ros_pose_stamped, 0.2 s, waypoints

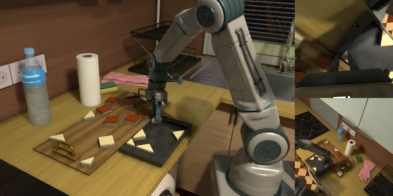R 388 -265 42, 0 0 -100, -39 92 0, 28. Base. Camera 320 667 559, 10 -90 -43, -99 -12 2
pose: {position: {x: 0.3879, y: -0.2646, z: 0.0422}, orientation: {x: -0.200, y: 0.980, z: -0.001, w: 0.001}}
gripper: {position: 0.0284}
base: {forward: 0.0000, left: 0.0000, turn_left: 0.000}

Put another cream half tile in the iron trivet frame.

pose: {position: {x: 0.4042, y: -0.2643, z: 0.0544}, orientation: {x: -0.237, y: 0.971, z: -0.001, w: 0.001}}
base: {forward: 0.0002, left: 0.0000, turn_left: 0.000}
